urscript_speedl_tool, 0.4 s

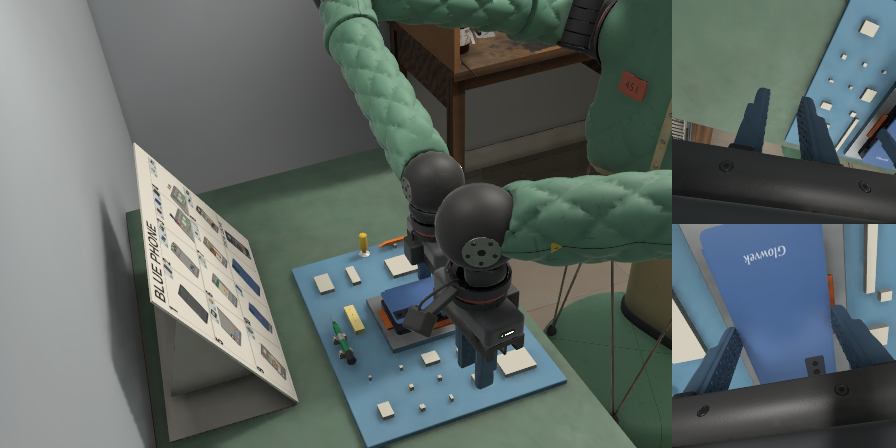R 82 772 838, 0 100 0, 30 0 -95, 80. L 99 643 560, 0 100 0, -41 0 91, 26. Camera 829, -6 60 80, 99 10 0

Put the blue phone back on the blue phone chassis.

speedl(in_tool([-0.003, -0.001, 0.028, 0.00, 0.00, 0.00]), a=5) # right
rq_move(91) # right
speedl(in_tool([0.001, 0.002, 0.000, 0.00, 0.00, 0.00]), a=5) # left
rq_move(194) # left
